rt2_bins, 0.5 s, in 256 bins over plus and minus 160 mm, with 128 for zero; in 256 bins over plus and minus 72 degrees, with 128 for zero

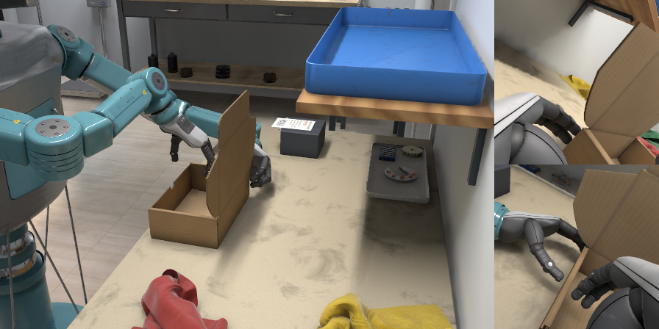R 511 89 87, -17 26 -95, 98 -8 -20, 70, tips 15 4 125, 22 89 126, 4 90 125. L 622 119 53, -33 -94 -14, -95 33 3, 71, tips 15 -4 125, 21 -90 126, 4 -90 125. Base. Camera 929 -967 621, -23 87 -43, 97 25 -1

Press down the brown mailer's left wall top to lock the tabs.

0 141 140 138 123 123 131 68 128 128 128 128 128 128 128 128 128 128 128 128 128 128 128 67 128 128 128 128 128 128 128 128 128 128 128 128
